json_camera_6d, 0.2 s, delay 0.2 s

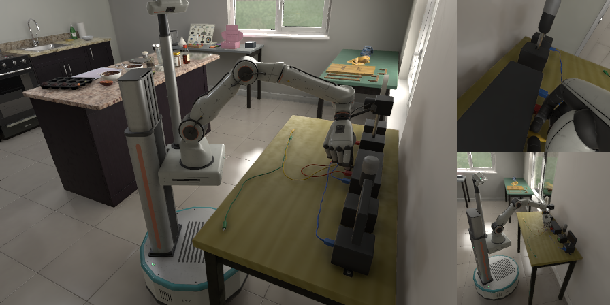R 487 63 1191, 27 90 34, -52 44 -74, 0, tips 22 50 155, 26 78 157, 9 64 89, -14 61 80, -31 60 72. Base. Camera 681, -4 -87 -49
{"arm": {"position": [0.487, 0.063, 1.191], "rotation": [0.812, -0.023, -0.583, -0.516, 0.438, -0.736], "gripper": 0.000, "thumb": [0.022, 0.050, 0.155], "index": [0.026, 0.078, 0.157], "middle": [0.009, 0.064, 0.089], "ring": [-0.014, 0.061, 0.080], "little": [-0.031, 0.060, 0.072]}, "base": [0.000, 0.000, 0.000]}

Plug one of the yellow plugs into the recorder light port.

{"arm": {"position": [0.479, 0.056, 1.188], "rotation": [0.802, -0.037, -0.597, -0.524, 0.439, -0.730], "gripper": 0.016, "thumb": [0.024, 0.037, 0.156], "index": [0.024, 0.094, 0.156], "middle": [0.009, 0.065, 0.094], "ring": [-0.014, 0.061, 0.085], "little": [-0.031, 0.059, 0.074]}, "base": [0.000, 0.000, 0.000]}
